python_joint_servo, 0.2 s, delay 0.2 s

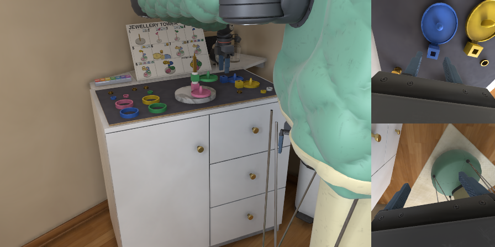R joints 34 42 -79 120 -130 82 -71, 441 -83 656, -14 10 -98, -56 -83 0, 110. L joints 86 25 -104 76 90 -73 -26, 913 93 873, 0 0 -100, -97 -23 0, 48. Torso joints 726. Camera -634 472 1329, 90 -11 -42, -13 -99 -3
right.servo_j([0.598, 0.732, -1.384, 2.087, -2.266, 1.433, -1.246])
right.gripper.move(0.110)
left.servo_j([1.494, 0.442, -1.820, 1.323, 1.563, -1.275, -0.449])
left.gripper.move(0.048)
torso.move(0.726)

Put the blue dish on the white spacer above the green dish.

left.servo_j([1.492, 0.443, -1.820, 1.321, 1.561, -1.273, -0.451])
